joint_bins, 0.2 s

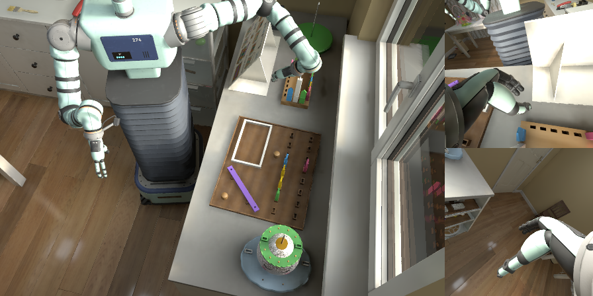R joints 34 13 -23 119 58 -139 88, 456 -100 238, 0 0 -100, 100 0 0, 81, tips 13 -10 103, 18 89 104, 3 90 105. L joints -55 71 30 83 151 -122 -59, 10 592 166, -51 1 -86, -25 95 16, 27, tips 12 -20 104, 18 -59 105, 3 -59 106. Torso joints 312. Base. Camera 1124 333 1405, -52 -1 -85, 4 100 -3

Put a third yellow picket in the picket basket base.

127 129 127 127 127 131 127 255 128 128 128 128 128 128 128 128 128 135 122 135 140 120 145 157 83 128 128 128 128 128 128 128 128 128 130 128 128 128
